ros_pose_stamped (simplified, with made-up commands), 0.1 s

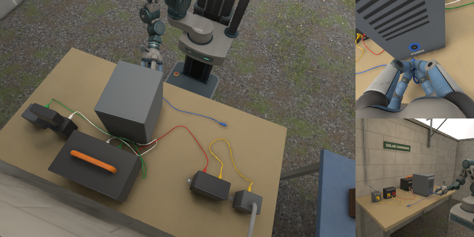R 495 -112 67, 83 28 -49, -33 -46 -82, 2, tips 0 -9 159, 10 0 160, 0 13 155, -15 0 155. Base. Camera 1020 207 922, -42 -10 -90, -41 91 9
pose: {position: {x: 0.4949, y: -0.1118, z: 0.0672}, orientation: {x: -0.775, y: 0.378, z: -0.360, w: 0.356}}
gripper: {position: 0.0023}
thumb: {thumb_x: 0.0000, thumb_y: -0.0086, thumb_z: 0.1594}
index: {index_x: 0.0095, index_y: 0.0000, index_z: 0.1601}
middle: {middle_x: 0.0000, middle_y: 0.0127, middle_z: 0.1555}
ring: {ring_x: -0.0146, ring_y: 0.0000, ring_z: 0.1552}
base: {forward: 0.0000, left: 0.0000, turn_left: 0.000}

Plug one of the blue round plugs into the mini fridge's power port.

pose: {position: {x: 0.4954, y: -0.1194, z: 0.0671}, orientation: {x: -0.766, y: 0.395, z: -0.368, w: 0.348}}
gripper: {position: 0.0000}
thumb: {thumb_x: 0.0000, thumb_y: 0.0042, thumb_z: 0.1527}
index: {index_x: -0.0092, index_y: 0.0000, index_z: 0.1493}
middle: {middle_x: 0.0000, middle_y: 0.0047, middle_z: 0.1515}
ring: {ring_x: -0.0071, ring_y: 0.0000, ring_z: 0.1515}
base: {forward: -0.0001, left: 0.0000, turn_left: 0.000}
